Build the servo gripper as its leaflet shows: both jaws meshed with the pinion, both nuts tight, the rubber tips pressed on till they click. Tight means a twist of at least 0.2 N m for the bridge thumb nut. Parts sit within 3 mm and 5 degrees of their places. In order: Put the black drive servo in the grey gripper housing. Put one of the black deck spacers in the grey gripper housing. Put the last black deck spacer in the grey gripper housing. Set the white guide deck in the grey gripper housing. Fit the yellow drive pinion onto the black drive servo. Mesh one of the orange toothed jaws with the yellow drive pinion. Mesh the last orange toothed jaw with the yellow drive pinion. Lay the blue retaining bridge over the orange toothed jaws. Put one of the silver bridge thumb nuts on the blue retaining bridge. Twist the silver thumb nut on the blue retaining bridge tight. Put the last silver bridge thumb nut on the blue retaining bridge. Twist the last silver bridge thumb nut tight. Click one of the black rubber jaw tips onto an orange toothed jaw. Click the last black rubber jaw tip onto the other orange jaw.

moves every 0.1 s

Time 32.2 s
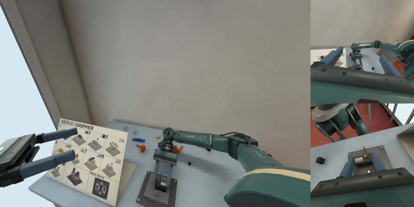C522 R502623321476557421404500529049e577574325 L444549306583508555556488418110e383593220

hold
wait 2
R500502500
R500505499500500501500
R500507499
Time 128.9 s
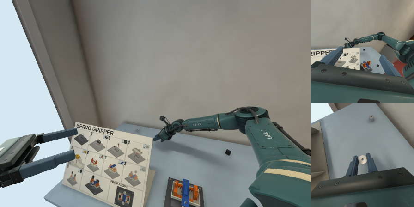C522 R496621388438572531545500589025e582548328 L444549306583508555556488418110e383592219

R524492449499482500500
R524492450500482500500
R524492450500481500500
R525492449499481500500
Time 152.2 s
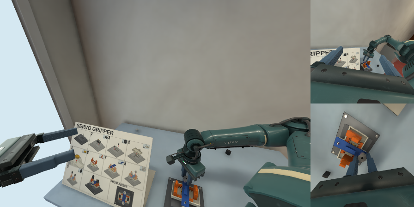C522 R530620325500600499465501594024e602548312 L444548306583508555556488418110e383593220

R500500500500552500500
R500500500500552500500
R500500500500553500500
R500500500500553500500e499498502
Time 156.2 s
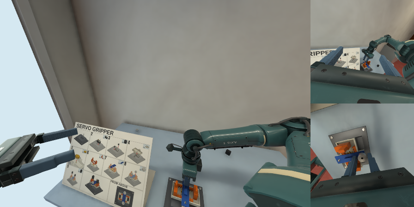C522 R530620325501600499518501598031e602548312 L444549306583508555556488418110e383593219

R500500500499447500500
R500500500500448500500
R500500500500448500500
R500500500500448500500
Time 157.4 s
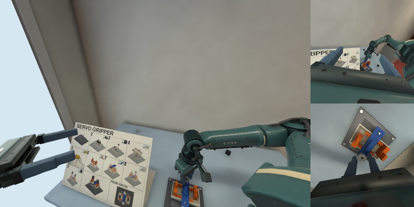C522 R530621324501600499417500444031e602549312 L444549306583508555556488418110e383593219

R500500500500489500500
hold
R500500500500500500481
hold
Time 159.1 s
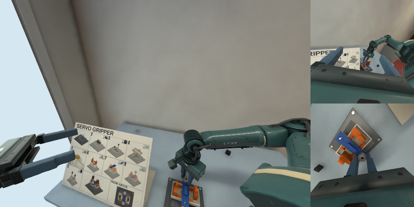C522 R530621325500600499446501584023e602549312 L444549306583508555556488418110e383593219

R500500500500553500500e499498502
R500500500500553499500
R500500500500553500500
R500500500500553500500
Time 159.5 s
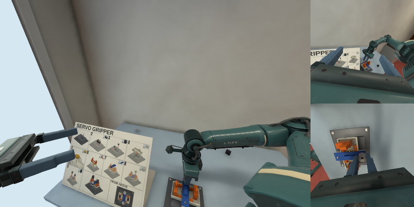C522 R530620324500600499524501597023e602548312 L444549306583508555556488418110e383593220

R500500500500553500500
R500500500500553500500
R500500500500553500500
R500500500500553500500
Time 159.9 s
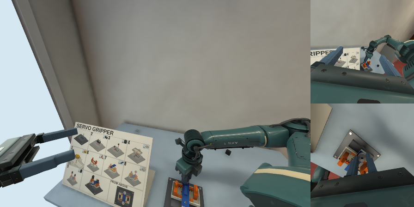C522 R530620324500600499587500550023e602549312 L444549306583508555556488418110e383593220

R500500500500553500500e499498502
R500500500500552500500
R500500500500553500500
R500500500499553500500
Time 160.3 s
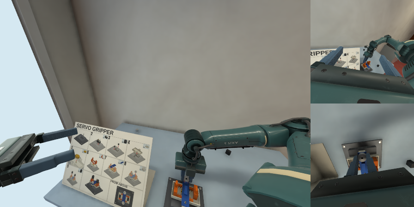C522 R530620324500600499596500472023e602548312 L444548306583508555556488418110e383592220

R500500500499553500500
R500500500500553500500
R500500500500552499500
R500500500500552499500
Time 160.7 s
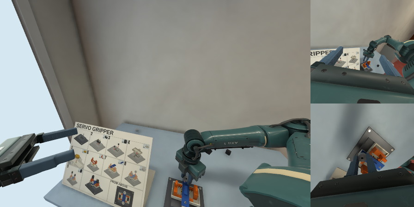C522 R530620325500600499546499411023e602549312 L444548306583508555556488418110e383592220

R500500500500549500500
R500500500500530500500e500498501
R500500500500510500500
hold
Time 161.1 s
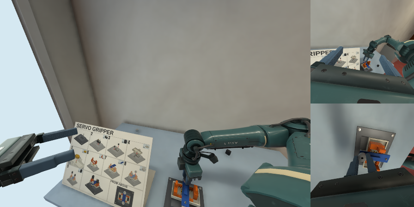C522 R530620325500600499510499401023e602549312 L444548306583508555556488418110e383592220

hold
R500500500500500500510
R500500500500500500508
hold
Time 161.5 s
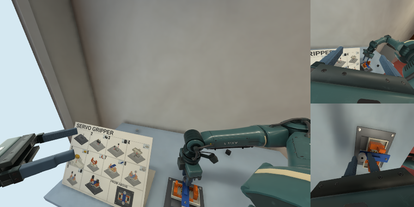C522 R530620325500600499510499401031e602549312 L444548306583508555556488418110e383592220

hold
R500500500500496500500
R500500500500478500500
R500500500500458500500
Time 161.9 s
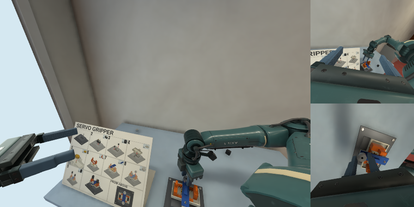C522 R530620325500600499533499406031e602549312 L444548306583508555556488418110e383592220

R500500500500449500500
R500500500500447500500
R500500500500447500500
R500500500500448500500e499497502
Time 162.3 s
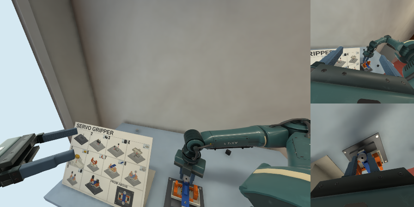C522 R530620324500600499591499459031e602549312 L444548306583508555556488418110e383592220

R500500500500448500500
R500500500500447500500
R500500500500448500500
R500500500500448500500
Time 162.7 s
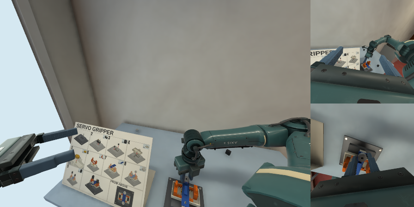C522 R530620325501600499593500537031e602549312 L444549306583508555556488418110e383593220

R500500500500447500500
R500500500500448500500
R500500500500448500500
R500500500500447500500
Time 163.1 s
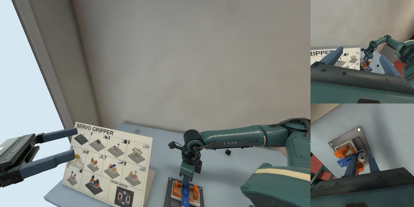C522 R530620325501600499538500592031e602549312 L444549306583508555556488418110e383593220

R500500500499447500500e500497502
R500500500499447500500
R500500500500448501500
R500500499500448501500
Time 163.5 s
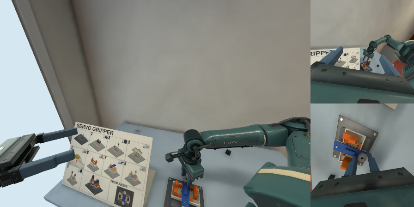C522 R530620324501600499460501591031e602548312 L444548306583508555556488418110e383593220

R500500500500448500500
R500500500500447500500
R500500501500447500500
R500500500500447500500e500497502
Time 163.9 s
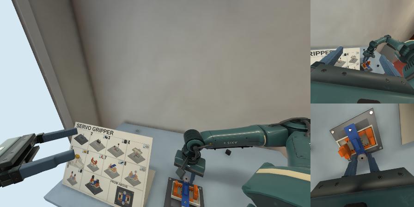C522 R530620325501600499406501534031e602549312 L444548306583508555556488418110e383592220

R500500500500447500500
R500500500500447500500
R500500500500448500500
R500500500500451500500
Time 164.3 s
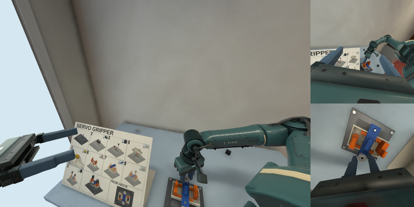C522 R530620325501600499410500456031e602548312 L444548306583508555556488418110e383593220

R500500500500470500500
R500500500500490500500
hold
R500500500500500500482
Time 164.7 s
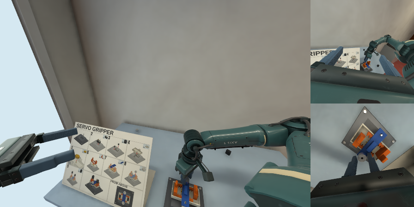C522 R530620324501600499419500441031e602548312 L444548306583508555556488418110e383593220

hold
hold
hold
hold
hold
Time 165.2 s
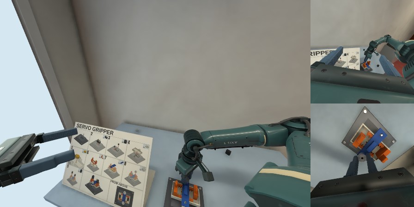C522 R530620324501600499419500441024e602548312 L444548306583508555556488418110e383593220

R500500500500522500500
R500500500500543500500
R500500500500550500500
R500500500500551500500e500497502
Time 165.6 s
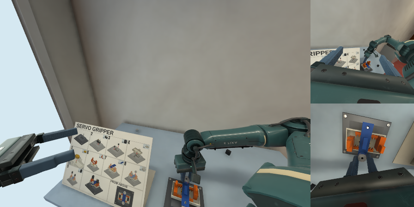C522 R530620325501600499400501498024e602549312 L444548306583508555556488418110e383593220

R500500500500551500500
R500500500500551500500
R500500500500551500500
R500500500500551500500
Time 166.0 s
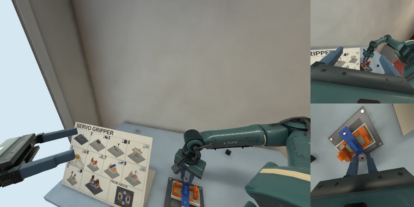C522 R530620325501600499428501569024e602548312 L444548306583508555556488418110e383593220

R500500500500551500500
R500500500500551500500
R500500500500551500500
R500500500500551500500
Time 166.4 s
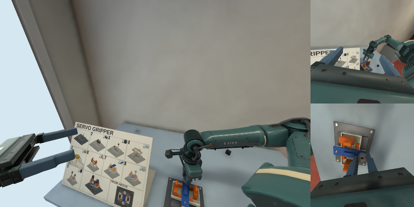C522 R530621325500600499498501600024e602549312 L444548306583508555556488418110e383592220

R500500500500551500500e499499501
R500500500500551500500
R500500500500551500500
R500500500500551500500
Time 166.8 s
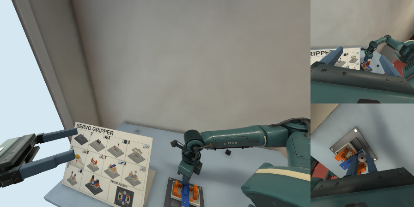C522 R530621325500600499569500573024e602549312 L444549306583508555556488418110e383593219

R500500500500551500500
R500500500500552500500
R500500500500551500500e499498502
R500500500500551500500
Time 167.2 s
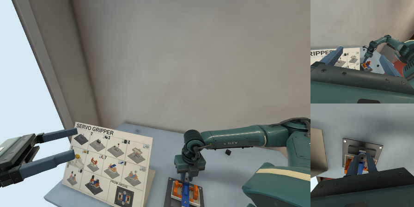C522 R530620325500600499600500503024e602549312 L444548306583508555556488418110e383592220

R500500500500551500500
R500500500500549500500
R500500500500544500500
R500500500500538500500
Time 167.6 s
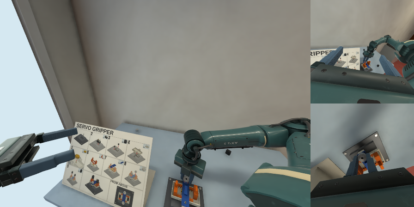C522 R530620324501600499579499438024e602549312 L444548306583508555556488418110e383592220

R500500500500535500500
R500500500500533500500
R500500500500521500500
R500500500500508500500
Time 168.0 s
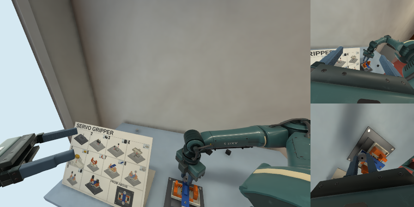C522 R530621324501600499552499414024e602549312 L444548306583508555556488418110e383592220

hold
hold
R500500500500502500510
R500500500500502500507
hold
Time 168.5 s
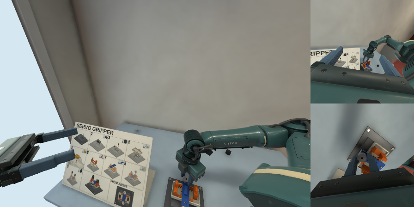C522 R530621324501600499550499414031e602549312 L444548306583508555556488418110e383592220

hold
R500500500500488500500
R500500500500467500500
R500500500500454500500e499497502
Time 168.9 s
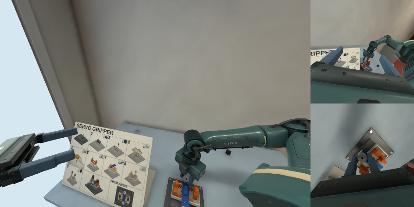C522 R530620325500600499569499427031e602549312 L444548306583508555556488418110e383592220

R500500500500450500500
R499500500500448500500
R500500500499448500500
R500500500500460500500
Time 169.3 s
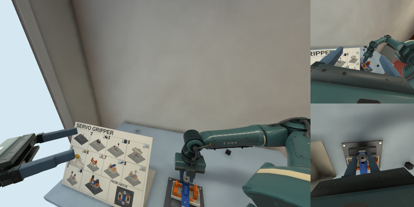C522 R530620325501600499600499497031e602549312 L444548306583508555556488418110e383592220

R500500500500481500500
hold
hold
hold
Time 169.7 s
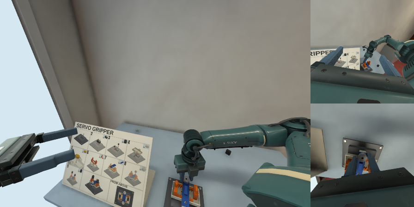C522 R530620325501600499599499513031e602549312 L444548306583508555556488418110e383592220

R500486502
R498473507501500500503
R493473523506497501500
R488479540510493502500
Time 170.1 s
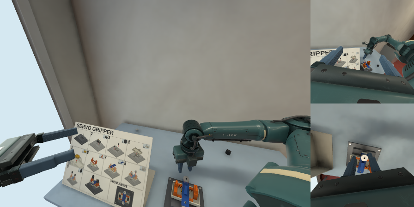C522 R528611332499600505599500517034e602547313 L444548306583508555556488418110e383592220

R486483546513491503500e491495511
R485484545515491503503e493495508
R486485543516491504500e495497505
R486486543516490505500e497498503
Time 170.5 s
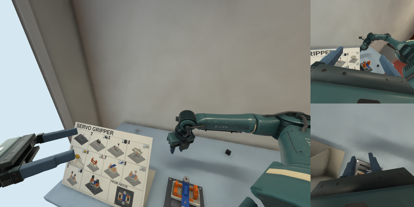C522 R522604352492596526595500531037e598546316 L444549306583508555556488418110e383593220

R486485542516490506500e498498502
R486485541515490506505
R485485541515490507500
R485485542515490508500
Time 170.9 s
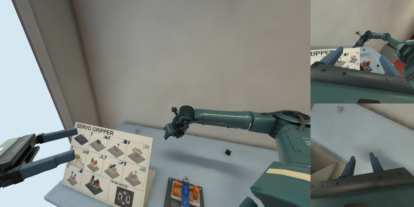C522 R515598370477587545589501545042e597545317 L444549306583508555556488418110e383593219

R485485542515490508500
R484485542514490508504
R484485541513491509500
R485486540512492508500
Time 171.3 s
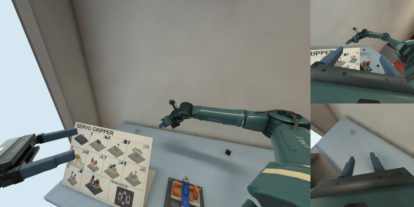C522 R508591389460572556582501557046e595546319 L444549306583508555556488418110e383593219

R488490533509494506500e491498508 Le499500500
R491494525505496504500
R495497513
R499499504501500501500
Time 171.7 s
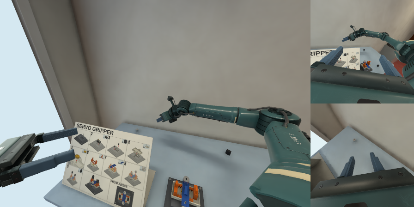C522 R505589398454567558579501562046e591546322 L444548306583508555556488418110e383592219

hold
hold
hold
B504504500
B511511500
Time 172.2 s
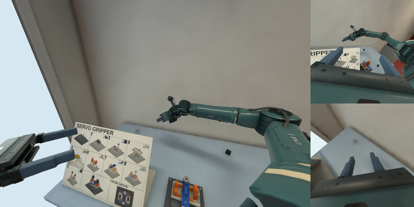C522 R505588398453566559579501561046e591546322 L444548306583508555556488418110e382592220

B519519500
B526526500
B530530500
B531531500
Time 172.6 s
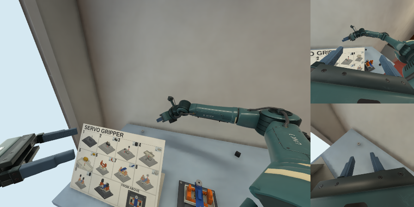C522 R505589398454566559579501561046e591546322 L444548306583508555556488418110e383592219

B530530501
B526526501
B521521500
B515515500
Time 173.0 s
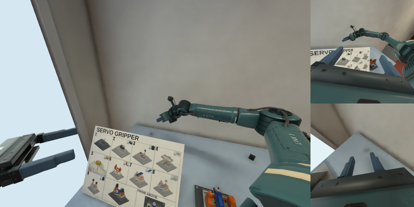C522 R505589398454566559579501561046e592546322 L444549306583508555556488418110e383592219

B507507500
hold
hold
R497511506 B500500500
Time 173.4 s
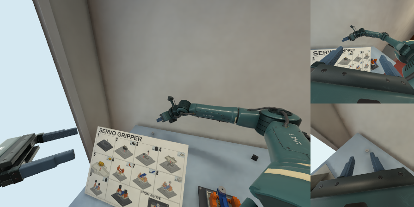C522 R505589398454566559579501561046e591546322 L444548306583508555556488418110e383592220

R491524514
R488533520
R489537523
R489539523
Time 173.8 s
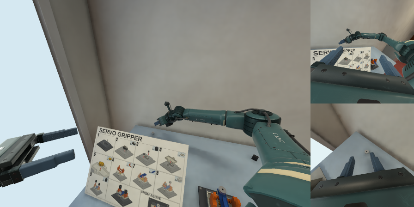C522 R500602406454566559579501561046e583550328 L444548306583508555556488418110e383592220

R488539523
R488535521
R490531519e472511511
R492525517
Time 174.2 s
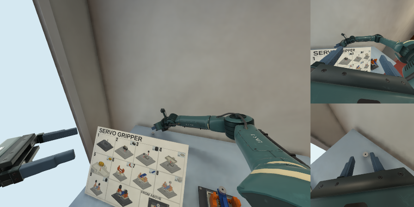C522 R495618415454566559579501561046e571556333 L444548306583508555556488418110e383592219

R493520514
R495517511
R496513510
R496509508
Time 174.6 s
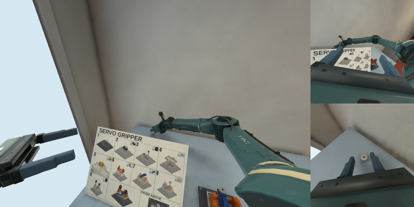C522 R493626420453566559579501561046e563561335 L444549306583508555556488418110e383592219

R497507506
R498505504
R499503502
hold
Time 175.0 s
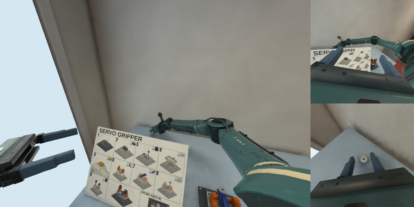C522 R492628422454566559579501561046e560562335 L444549306583508555556488418110e383592219

hold
hold
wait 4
R499500501
hold
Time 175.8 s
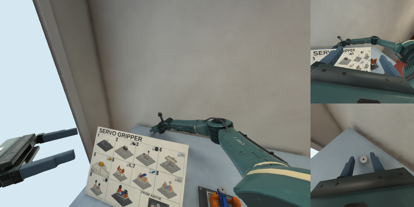C522 R491628422454566559579501561046e560563335 L444549306583508555556488418110e383592219

hold
hold
R497508503
R495516506
R496518505
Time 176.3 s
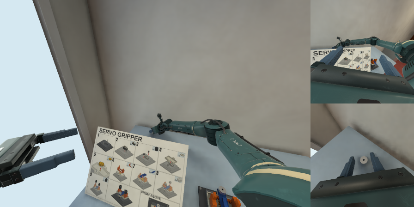C522 R490632423453566559579501561046e556565335 L444549306583508555556488418110e383592219

R498514504501500500500
R499508502
hold
R500500500
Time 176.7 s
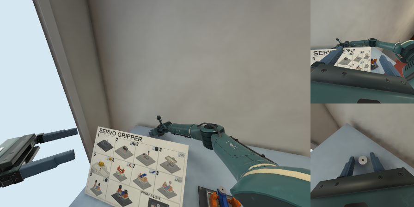C522 R490636424453566559579501561046e553569334 L444549306583508555556488418110e383592219

R500500500500500500460
R500500500500500500460
R500500500500500500460
R500500500500500500465
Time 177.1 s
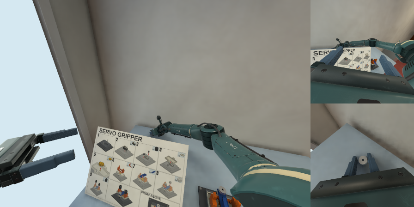C522 R490636424453566559579501561026e553569334 L444549306583508555556488418110e383592219

hold
hold
R500499500
R500494500
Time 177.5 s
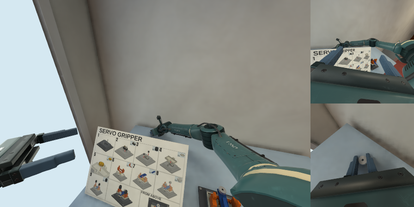C522 R490635424453566559579501561023e553569334 L444549306583508555556488418110e383592219

R500488500
R500484500
R501483500
R500488500
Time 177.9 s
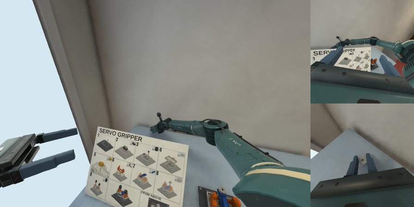C522 R490628424453566559579501561023e556564335 L444549306583508555556488418110e383592219

hold
hold
hold
R506494488500498500500
R512487475499495500500
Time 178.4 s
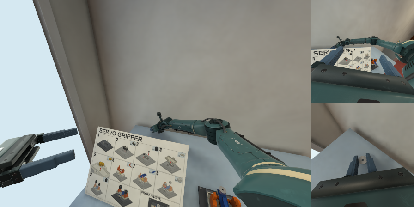C522 R491627422453566559578501562023e559562335 L444549306583508555556488418110e383592219

R516482465499492500500
R518480459499489499500e547480486
R519478457499487499500
R518477456499486499500
